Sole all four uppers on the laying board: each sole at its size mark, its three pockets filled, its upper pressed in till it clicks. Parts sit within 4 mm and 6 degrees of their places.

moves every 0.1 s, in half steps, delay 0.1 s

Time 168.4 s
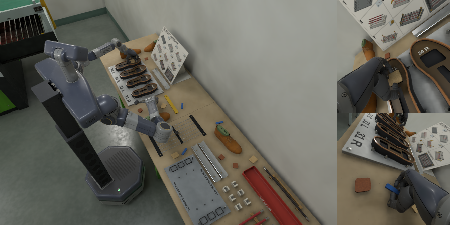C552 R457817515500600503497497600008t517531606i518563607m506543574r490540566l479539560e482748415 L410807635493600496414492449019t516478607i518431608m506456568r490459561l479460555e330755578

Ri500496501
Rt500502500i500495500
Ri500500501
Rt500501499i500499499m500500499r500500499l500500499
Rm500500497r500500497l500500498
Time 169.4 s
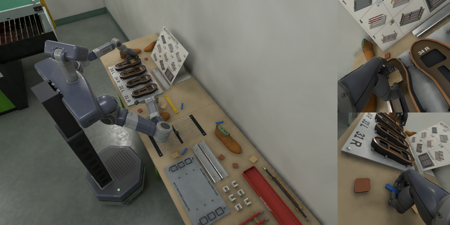C552 R457817515500600503497497600003t518533606i518559607m506544570r490540562l479539556e482748415 L410807636493600496414492449019t517478607i518431608m506456568r490459561l479460555e330755578

L500498498
hold
L500498496
hold
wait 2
L498498500500502500500
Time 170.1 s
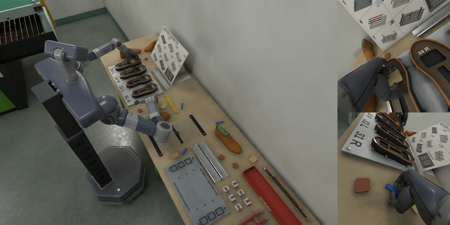C552 R457817515500600503497497600003t518534606i518559607m506544568r490541560l479540555e482748415 L411807635493600496414492449019t517478607i518431608m506456568r490459561l479460555e330755578

L498498500500506500500
hold
hold
Li500502500
Lt500499500i500501500
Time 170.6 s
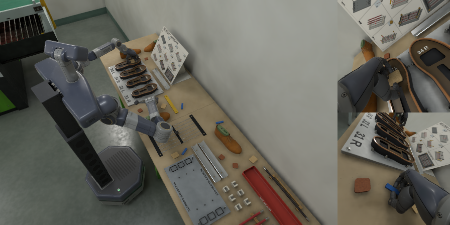C552 R457817515500600503497497600003t518534606i518559607m506544568r490541560l479540555e482748415 L410807636493600496413492451019t517478607i518431608m506456568r490459561l479460555e330755578

Lt500501500i500499500
Lt500503500i500498500
Lt500504500i500496500
Lt499504500i499494500m500500501r500500501l500500501
Lm500500503r500500502l500500502
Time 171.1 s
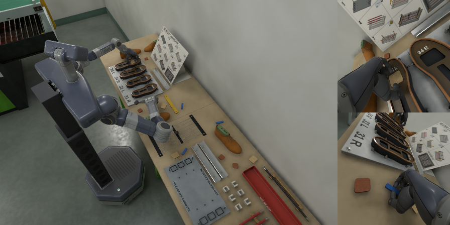C552 R457817515500600503497497600003t518534606i518559607m506544568r490541560l479540555e482748415 L410807636493600496413492451023t517480607i517428608m506456568r490459561l479460555e330755578

Lm500500504l500501503
R498500496 L498496498m500500504r500500502
R500488496 L498482498502500498500m500500503r500500502
R500472498 L498468498504500496500l501500501
R498454500e510466504 L498458496506500492500r500500502
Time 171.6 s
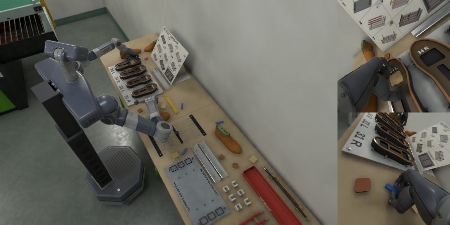C552 R457817515500600502497498600003t518533606i518559608m506544568r490541560l479540555e482748415 L410805636494600496413492451027t516482607i517424608m506457573r490459564l478461558e329755578

R492442508500496500500 L498458496506500488500r500501501
R480440538498484500500 L496474498504500492500r500501501
R466446570498472500500 L498492498
R454462594498464500500
R450478602496462500500e500486626
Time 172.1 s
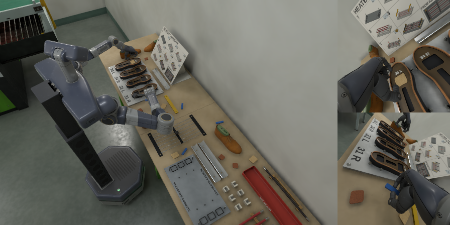C552 R453803523500600501486498599003t518533606i518559608m506544568r490541560l479540555e486737425 L410798635500600500413500451027t516482607i516424608m506457574r490460566l479461559e325755577

R448490600496462498500e488498624
R452502592498464498500e476514614
R466522562500474500500e476528576
R484532528502486500500
R496524506
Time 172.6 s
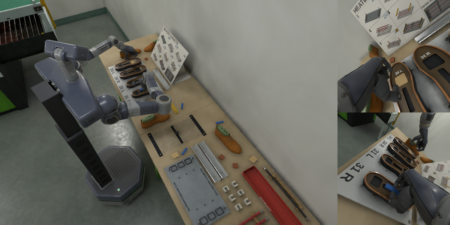C552 R441802548501600498455502589003t518533606i518559608m506544568r490541560l479540555e483738455 L410798636500600500413500451027t516482607i516424608m506457574r490460566l479461559e325755577

hold
hold
Rt499501499
R498500498
R500506498500498500500
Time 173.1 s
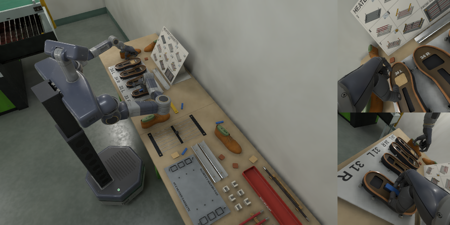C552 R440805549501600499453501588003t518533606i518559608m506544568r490541560l479540555e482741456 L410798636500600500413500451027t516482607i516424608m506457574r490460566l479461559e325755577

R500510498498496498500
hold
hold
hold
R500498496502504502500
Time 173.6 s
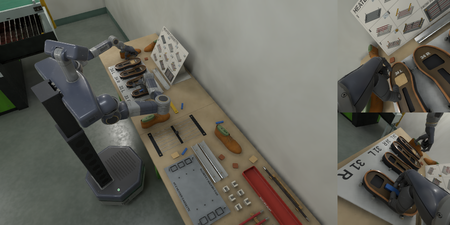C552 R440807549501600498451503587003t517533606i518559608m506544568r490541560l479540555e481741457 L410798636500600500413500451027t516482607i516424608m506457574r490460566l479461559e325755577

R500500496502508502500
R500500496
hold
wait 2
Ri500499500
Rt500499500i500501500
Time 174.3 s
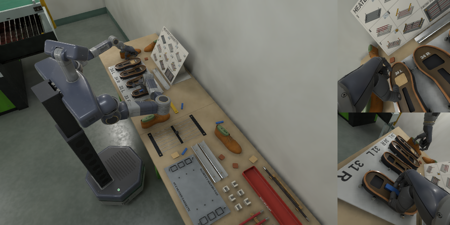C552 R440807549500600498454502589003t517533606i518559608m506544568r490541560l479540555e482742456 L410798636500600500413500451027t516482607i516424608m506457574r490460566l479461559e325755577

Rt500497500i500502500
Rt500496501i500503499
Rt500496500i500504500
Rt500498500i499504500m500500503r500500502l500500502
Rm500500504
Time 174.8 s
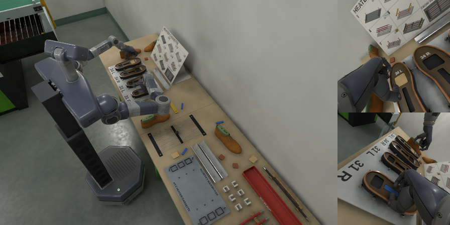C552 R440807549500600498454502589009t517529606i518562608m506544568r490541560l479540555e482742456 L410798636500600500413500451027t516482607i516424608m506457574r490460566l479461559e325755577

R500496496t500497500i499504500m500500504 L502496492t500501500i499499500
R502480494500502500500t499490500i499511499m500500503r500500502l500500502 L514490472500504500500
R508462488500506500500 L528486448500510500500
R534462464502520500500i499506500r500500502e518466458 L546488420502518500500e504502500
R560474434502536500500m500500501l500499501 L560496396500522500500e510506500
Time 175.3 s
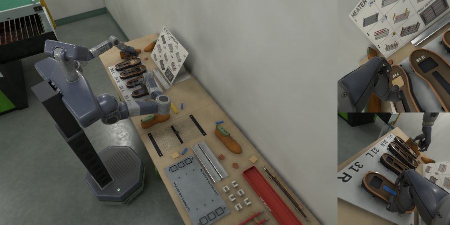C552 R441803548501600498456502590023t516521606i517574607m506543573r490541564l478540558e483739455 L413797630500600500411500454029t516483607i516423608m506457574r490460566l479461559e325755577

R576486416500548500500r500499502 L566500384500524500500e520510500
R580494410500552500500 L566502384500524500500e528510502
R582500408500552500500 L566504388500524500500e534506504
R582502410500552500500l501500500 L564506388500524500500e542508504
R584502410500554500500 L564504388500524500500e548508502
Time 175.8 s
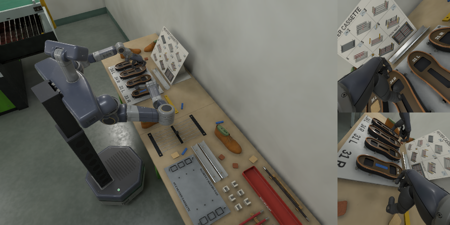C552 R461799527500600499497501600026t516519606i516575608m506543574r490540566l478539559e487732429 L431797601500600501403500475029t516483607i516423608m506457574r490460566l479461559e330757577

R582502410498554500500 L564506386498524500500e556506502
R582504410498552500500 L564506388498524500500e562504500
R582504410500552500500 L564506388500524498500e568502498
R582504410500552500500 L564506388500522498500e572500494
R582504410500552500500 L564506388500522500500e578500490
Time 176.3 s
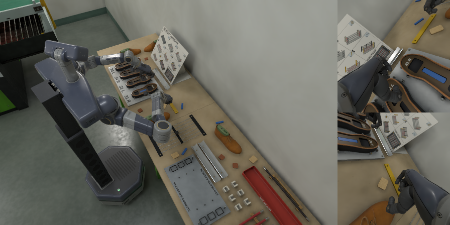C552 R484800503499600500546501589026t516519606i516575608m506543574r490540566l479539559e481732402 L449799571500600500400500497029t516483607i516423608m506457574r490460566l479461559e346758577

R582504412500552500500 L564506390500524500500e584498484
R582504412498554500500 L564508390500524500500e584496478
R582502412498554498500 L564508390500524498500e588496470
R580502412500552498500 L562508390500524498500e586496464
R582504412500552498500 L560508392500522498500e586496456
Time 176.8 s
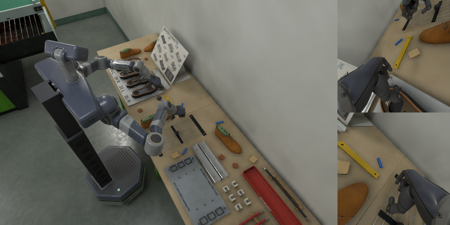C552 R507801478499600500583501555026t516519606i516575608m506543574r490540566l479539559e472734387 L467801540499600501402499520029t516483607i516423608m506457574r490460566l479461559e369757572

R582504412498552500500 L558510396498522498500e582494452
R580504412498552500500 L544516418498518500500
R580504412500552498500 L530518448500512498500
R580502412500554498500 L512512476
R578502412498554500500e508504510
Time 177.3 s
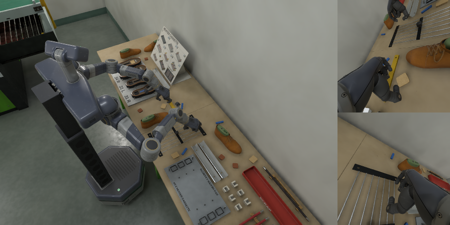C552 R530803454499600501600501509026t516519606i516575608m506543574r490540566l479539559e468737382 L481805516499600501407499537029t516483607i516423608m506457574r490460566l479461559e387756561

R578504414498552500500e516502520
R582504414500552498500e520506526
R582504414500552498500e524506532
R580504412498552498500e530506542
R580502414498552498500e536506554
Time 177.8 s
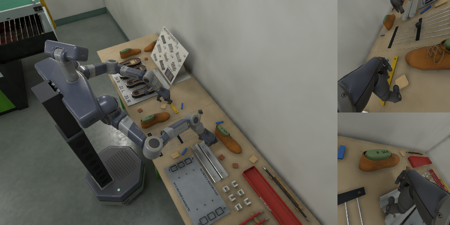C552 R553805430499600501591501459026t516519606i516575608m506543574r490540566l479539559e471738387 L482806515500600500407500537029t516483607i516423608m506457574r490460566l479461559e387757561

R576502418498550498500e536508564
R560500434498540498500e534504564
R540500456498526498500
R520496478498514498500
hold
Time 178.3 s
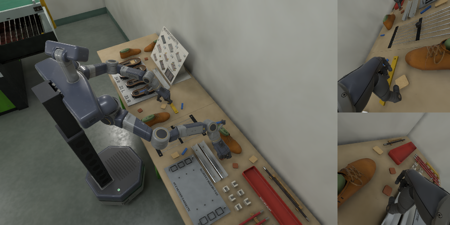C552 R571806410500600500568501427026t516519606i516575608m506543574r490540566l479539559e480740401 L482806515500600500407500537029t516483607i516423608m506457574r490460566l479461559e387757561

hold
hold
hold
hold
hold
R496498504 L496500502
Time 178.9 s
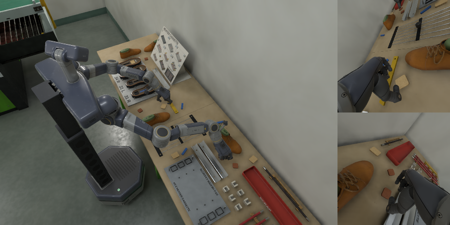C552 R572806409500600500566500425026t516519606i516575608m506543574r490540566l479539559e480740403 L482806515500600500407500537029t516483607i516423608m506457574r490460566l479461559e387757561

hold
hold
R496496500 L496498500
hold
R496510498 L492512498
R496534498498498498500 L488536494498502498500
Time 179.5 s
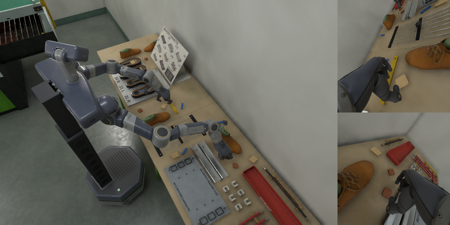C552 R572806410500600500566500425026t516519606i516575608m506543574r490540566l479539559e480740403 L481806516500600500407500537029t516483607i516423608m506457574r490460566l479461559e387757561

R496550500498498496500 L486550494498502496500
R496550502 L490550496
R496534500 L494536498e494514494
L496516500e500502498
Le500498500
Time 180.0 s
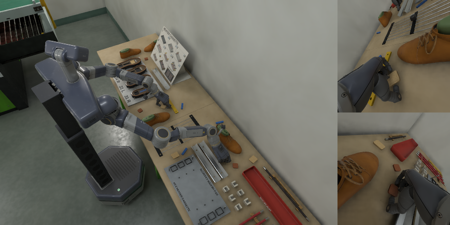C552 R572817409502600499567498426026t516519606i516575608m506543574r490540566l479539559e480746405 L479817514502600499407502538029t516483607i516423608m506457574r490460566l479461559e384763560

R496500500
Rt501504500i501495500 Lt501494500i501505500
L496502500
Ri501495500 Li501505500
Rt500502500i500495500 Li500505500
Ri500495500 Li500505500
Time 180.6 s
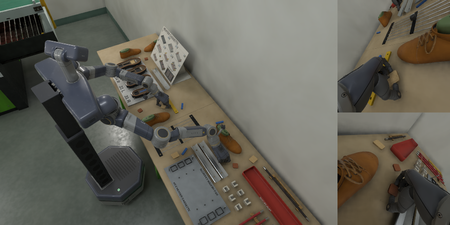C552 R572817409502600499567498426020t517522606i517570607m506543574r490540566l479539559e480746405 L479817514502600500407502538021t516478607i517428608m506457574r490460566l479461559e384763560

Rt500503500i500495500 Lt500503500i500501500
Rt500501500i500499500 Lt500501499i500501499m500500498r500500499l500500499
Rm500500497r500500498l500500498 Lm500500497r500500497l500500498
Ri500499499r500500497 Lt500497500i500503500m500500497
Rt500502499i500497499m500500497l500500497 Lm500500497r500500497l500500498
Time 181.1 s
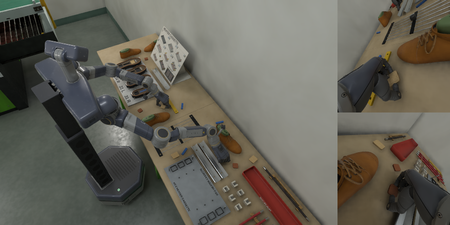C552 R572817409502600499567498426017t517523606i517567608m506543574r491540566l479539559e480746405 L479817514502600499407502538021t516479606i517430607m506456572r490460564l479461558e384763560

Rt500502500m500500497r500500497
hold
Lm500500499r499499499l500499499
R498492500m500500499r499501499l500501499 L498494500
R498480500 L498478500
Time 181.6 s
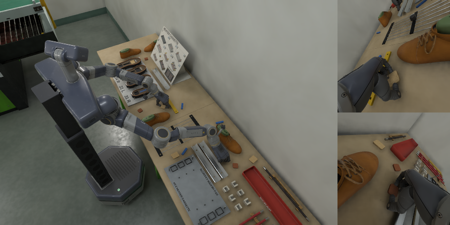C552 R572817409502600499567498426016t517524606i517567608m506543569r491540562l479539556e480746405 L479817514502600499407502538019t516478606i517431608m506456569r490460562l479461556e384763560

R498462500 L498454500
R496448498 L498432502
R494432498e502464486 L496426500e510466512
R496414500e502454486 L496428500e510464512
R498414500e502456490 L498448500e508474506
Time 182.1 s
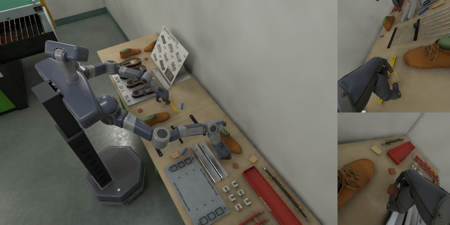C552 R572807409502600499567498426016t517524607i517567608m506543569r490541561l478540555e480740401 L479805514502600499407502538019t517477607i517430608m506456569r490459561l478460555e385758562

R496432502 L498476500e506488502
R496456500 L498494498498500500500
R498480500
hold
hold
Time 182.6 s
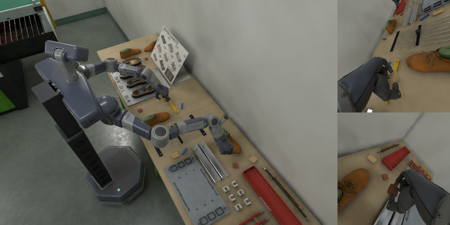C552 R572792409502600499567498426016t517524607i517567608m506543569r490541561l478540555e480733399 L479798514502600499407502538019t517477607i517430608m506456569r490459561l478460555e386754563

hold
hold
hold
R494498498
hold
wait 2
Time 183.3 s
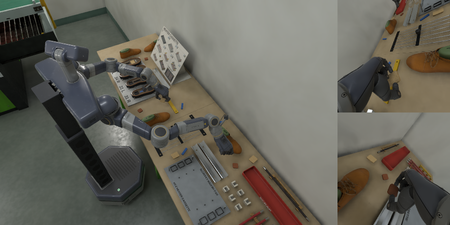C552 R572792409502600499567498426016t517524607i517567608m506543569r490541561l478540555e479733398 L479798514502600499407502538019t517477607i517430608m506456569r490459561l478460555e386754563

B500503498
B499512493
B497524486
B496537479
B496548473
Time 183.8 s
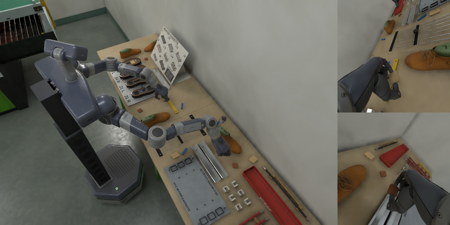C552 R566793407501600499565499424016t517524607i517567608m506543569r490541561l478540555e474733399 L476798515502600499409502541019t517477607i517430608m506456569r490459561l478460555e384754566

B495556469
B495560466
B495562464
B495562464
B495559466
